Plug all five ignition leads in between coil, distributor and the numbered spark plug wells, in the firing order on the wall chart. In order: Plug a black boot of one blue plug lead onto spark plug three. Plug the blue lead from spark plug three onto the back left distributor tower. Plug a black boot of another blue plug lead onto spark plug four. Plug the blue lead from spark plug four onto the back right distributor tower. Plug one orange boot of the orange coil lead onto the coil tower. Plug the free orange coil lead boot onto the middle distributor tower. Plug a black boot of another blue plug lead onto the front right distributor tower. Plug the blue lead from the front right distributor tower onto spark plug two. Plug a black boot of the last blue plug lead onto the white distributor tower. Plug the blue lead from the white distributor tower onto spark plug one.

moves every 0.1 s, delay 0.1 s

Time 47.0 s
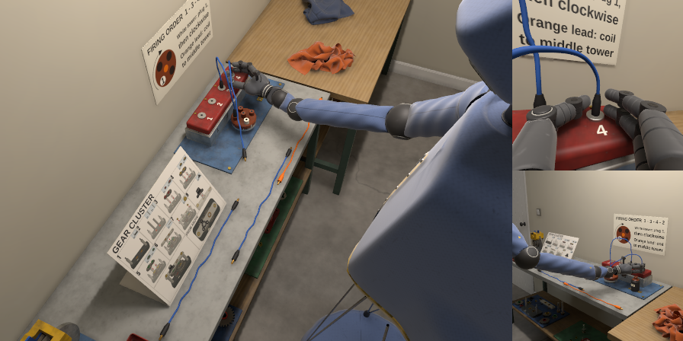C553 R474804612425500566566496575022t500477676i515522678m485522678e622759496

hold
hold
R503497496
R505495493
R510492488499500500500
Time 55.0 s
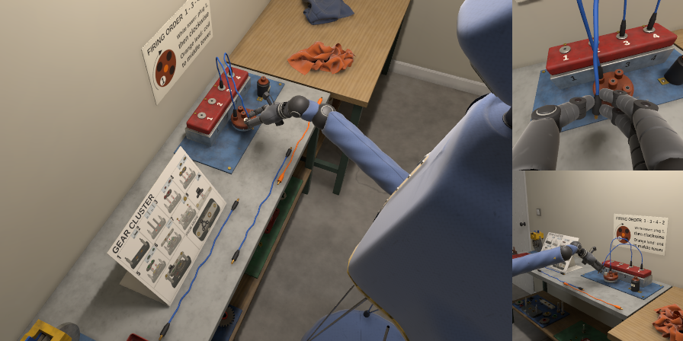C553 R495807550430561538557515580007t500483676i515512677m485514678e631788438

R499486531510477515500
R496488530509476515500
R492491529509475515500
R489495528508476515500
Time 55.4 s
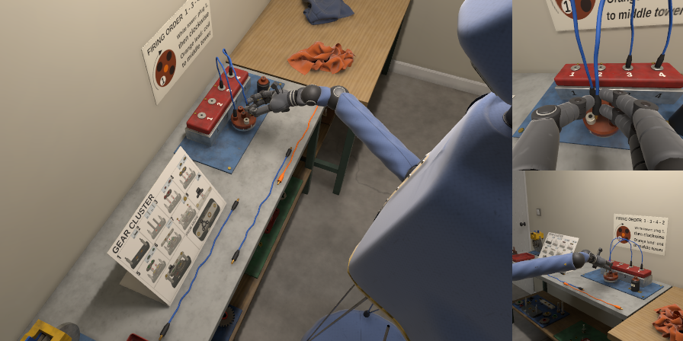C553 R493802562410540518524511596007t500483676i515511677m485514678e634782458

R486498526507478514500
R486501522506482513500
R488502517505486511500
R491502510504490508500t500522490i500484493m500482492
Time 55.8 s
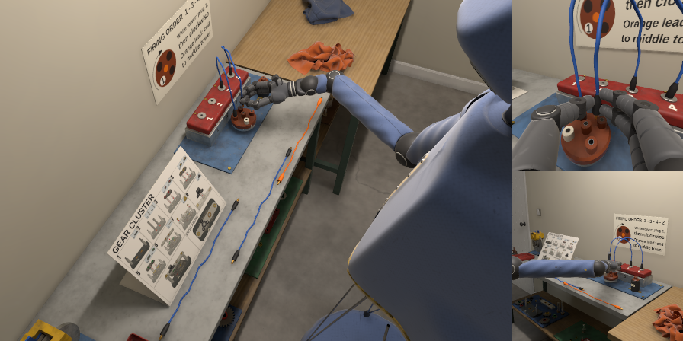C553 R487803570403523498499504600007t500483676i515511677m485514678e629773477

R495500506502494505500t500523489i500483492m500481492
R497500501t500522490i500484493
Rt500517493i500488495m500486494
R500498499501500500500
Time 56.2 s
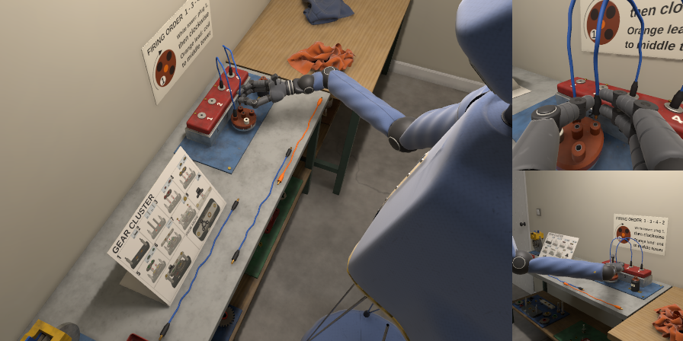C553 R485803573402517491492501600007t500483676i515512677m485514678e624766488

hold
hold
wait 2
R500500498
R500503498
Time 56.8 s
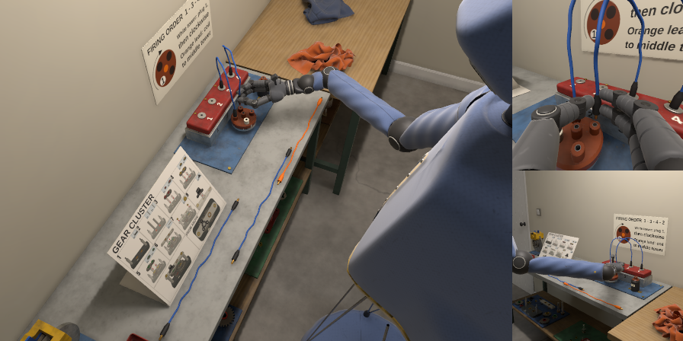C553 R485803573402517492492501600008t500483676i515512678m485514678e624766488

R500507498500500499500
R500509498
R501507498
R500505498
